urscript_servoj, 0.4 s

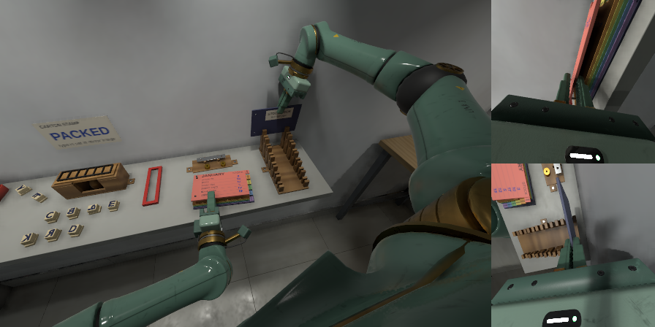R joints 98 64 -85 70 -109 102 -97, 549 -461 191, 17 25 -95, 94 -34 8, 3. L joints 51 4 -102 93 108 86 -16, 450 -132 47, 90 -42 -6, -5 2 -100, 12. Torso joints 337. Base. Head -33 46. Camera 134 -45 514, 58 -38 -72, -55 -83 0
servoj([1.7144, 1.1233, -1.4888, 1.2159, -1.9098, 1.7749, -1.6958]) # right
rq_move(248) # right
servoj([0.8898, 0.0779, -1.7739, 1.6198, 1.8916, 1.4934, -0.2810]) # left
rq_move(226) # left
set_torso([0.337])
set_base([0.000, 0.000, 0.0000])
set_head([-0.5839, 0.7988])

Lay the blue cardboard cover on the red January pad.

servoj([1.7822, 1.0993, -1.5044, 1.2371, -1.9269, 1.9075, -1.6839]) # right
rq_move(255) # right
servoj([0.8081, 0.0737, -1.7888, 1.6844, 1.7566, 1.5879, -0.3650]) # left
rq_move(227) # left
